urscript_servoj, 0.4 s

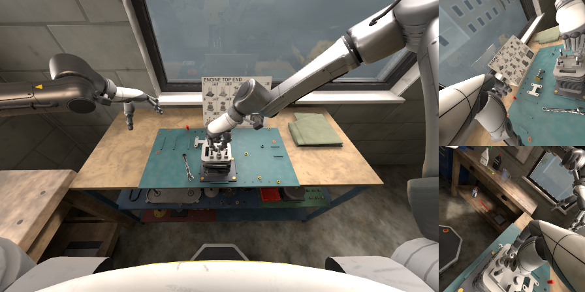R joints 112 44 -131 111 -2 20 83, 493 1 223, 0 -1 -100, -21 98 -1, 0, tips 17 40 134, 18 61 135, 7 47 76, -11 43 68. L joints 74 89 -76 129 77 -44 30, 580 285 298, 0 0 -100, -81 58 0, 104, tips 8 13 132, 25 -115 134, 7 -115 134, -11 -116 130. Torso joints 826. Base. Head 0 50. Camera 133 0 670, 64 0 -77, 0 -100 0
servoj([1.9511, 0.7645, -2.2892, 1.9396, -0.0403, 0.3468, 1.4498]) # right
rq_move(255) # right
set_thumb([0.017, 0.040, 0.134]) # right
set_index([0.018, 0.061, 0.135]) # right
set_middle([0.007, 0.047, 0.076]) # right
set_ring([-0.011, 0.043, 0.068]) # right
servoj([1.2920, 1.5492, -1.3250, 2.2601, 1.3435, -0.7691, 0.5225]) # left
rq_move(0) # left
set_thumb([0.008, 0.013, 0.132]) # left
set_index([0.025, -0.115, 0.134]) # left
set_middle([0.007, -0.115, 0.134]) # left
set_ring([-0.011, -0.116, 0.130]) # left
set_torso([0.826])
set_base([0.000, 0.000, 0.0000])
set_head([-0.0016, 0.8731])

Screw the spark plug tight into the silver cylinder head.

servoj([2.0043, 0.7689, -2.2978, 2.3149, 0.2654, -0.5586, 1.9677]) # right
set_thumb([0.018, 0.050, 0.130]) # right
set_index([0.019, 0.053, 0.132]) # right
set_middle([0.007, 0.047, 0.071]) # right
set_ring([-0.011, 0.044, 0.063]) # right
servoj([1.2911, 1.5489, -1.3257, 2.2573, 1.3449, -0.7679, 0.5196]) # left
